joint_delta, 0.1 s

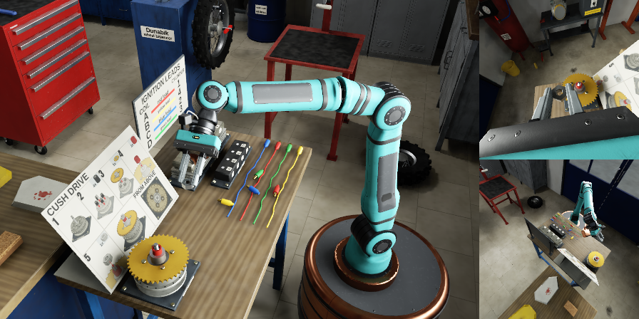R joints 6 3 80 46 70 115, 788 70 314, 48 62 -62, 79 -61 0, 26. Base. Camera 977 918 1055, -28 -73 -62, -93 36 0

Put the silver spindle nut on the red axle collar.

R484542494506460484474 B500500500
